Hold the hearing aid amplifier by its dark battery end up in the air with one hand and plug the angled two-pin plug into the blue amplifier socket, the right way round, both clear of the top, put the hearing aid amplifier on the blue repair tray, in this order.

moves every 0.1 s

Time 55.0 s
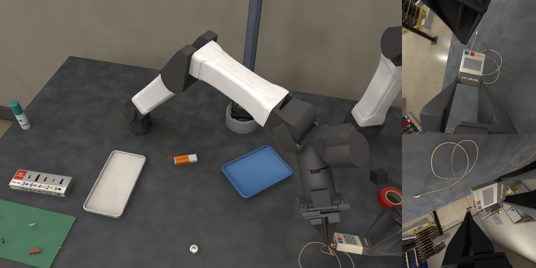C549 R561660318521564426589457488001 L580665319445573459530563572045

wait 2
R503497500500499499500 L496498500500500502500
R503497500500500498500 L493498501500502501500
L492498502
R505496500 L491498503500503502500
R514488500498498493500 L490499506501503503500
R525479500496497488500 L487499510503504505500
R534470500494495483500 L484499515505506506500
R542461499492494479500 L480499519506507508500
R549453499491493475500 L476499523507508509500
R555446500489492472500 L473498526509510511500
R559441501489492470500 L472498528
R562437501488491468500 L470498530510511512500
R562436501 L470498530
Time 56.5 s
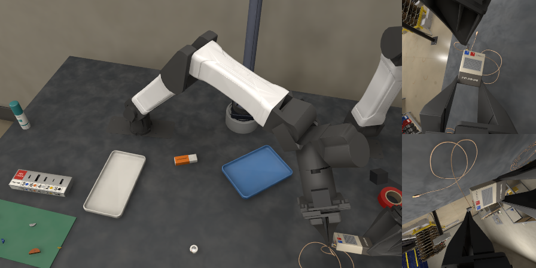C549 R562659318522563426589455488001 L579665319444572460530563572045

R562436501488491468500
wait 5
R554446501490492472500 L474498525508509510500
R546456501492494476500 L477499521507508509500
R536466501494495482500 L482499516505506507500
R525477501496497487500 L487500511504505505500
R515488501498498492500 L492500506502503503500
R506496502499499497500 L496500502501501502500
R505498502500499498500 L496499501500501501500
hold
hold
R506497503500499497500 L495499501501500502500
L495499500502499502500
hold
hold
hold
L497499500
L499499499502498502500
L500499499
hold
hold
L499498499502498503500
hold
hold
hold
hold
L499498499
L500498499
hold
L500498499502498502500
hold
hold
hold
L499498499502498503500
L499498499502497503500
hold
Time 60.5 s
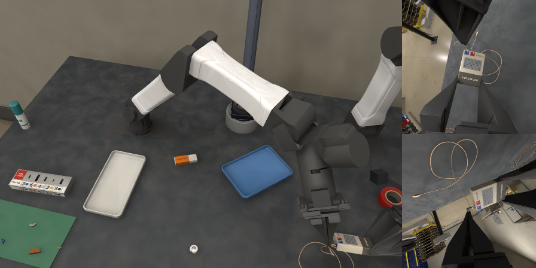C549 R561660317521564426589456488001 L580665319445573459529563572045

hold
hold
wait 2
L497499500502499502500
L494499501
